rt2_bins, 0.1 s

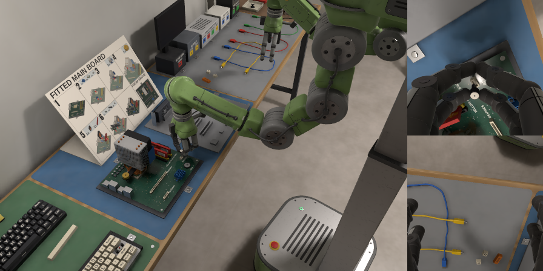R 479 -237 160, 0 0 -100, -34 94 0, 126, tips 18 -74 147, 18 74 147, -18 74 147, -18 -74 147. L 453 337 49, 0 -2 -100, -95 32 -1, 0, tips 18 7 146, 18 -6 146, -18 -12 147, -18 12 147. Base. Camera -148 957 930, 46 -56 -69, -78 -63 -2

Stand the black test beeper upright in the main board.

0 128 128 128 128 128 128 0 128 128 128 128 128 128 128 128 128 128 128 128 128 128 126 127 128 128 255 128 128 128 128 128 128 128 128 128 128 128 128 128 128 128
